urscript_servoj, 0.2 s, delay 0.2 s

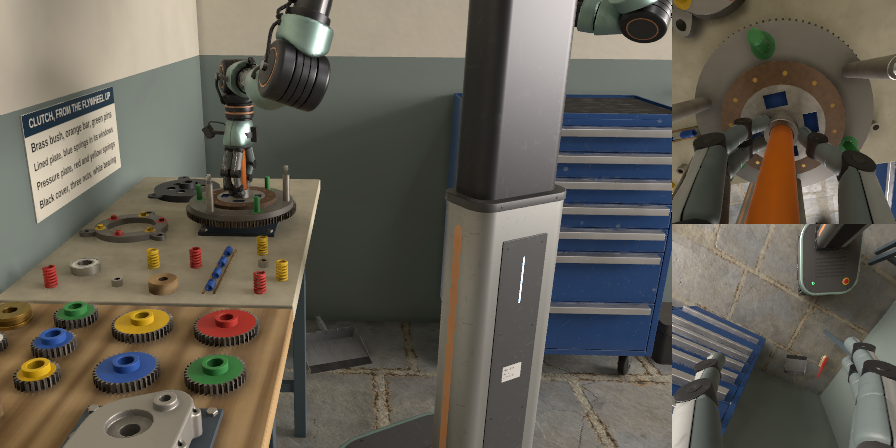R joints -23 51 132 46 -96 -58, 302 -338 227, 0 0 -100, 0 100 0, 126, tips 0 -75 146, 12 74 147, -12 74 147. L joints -14 21 105 19 -91 140, 336 336 84, -2 2 -100, 70 -71 -3, 27, tips 0 21 145, 12 -22 146, -12 -23 146. Torso joints 917. Base. Camera -925 785 455, 83 -45 -32, -47 -88 1
servoj([-0.3939, 0.8825, 2.3119, 0.7975, -1.6825, -1.0187]) # right
rq_move(0) # right
set_thumb([0.000, -0.075, 0.146]) # right
set_index([0.012, 0.074, 0.147]) # right
set_middle([-0.012, 0.074, 0.147]) # right
servoj([-0.2521, 0.3612, 1.8343, 0.3320, -1.5860, 2.4399]) # left
rq_move(201) # left
set_thumb([0.000, 0.021, 0.145]) # left
set_index([0.012, -0.022, 0.146]) # left
set_middle([-0.012, -0.023, 0.146]) # left
set_torso([0.917])
set_base([0.000, 0.000, 0.0000])

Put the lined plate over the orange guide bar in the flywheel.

servoj([-0.3932, 0.8808, 2.3114, 0.7966, -1.6837, -1.0198]) # right
servoj([-0.2493, 0.3602, 1.8295, 0.3294, -1.5858, 2.4383]) # left
rq_move(189) # left
set_thumb([0.000, 0.025, 0.145]) # left
set_index([0.012, -0.026, 0.146]) # left
set_middle([-0.012, -0.026, 0.146]) # left
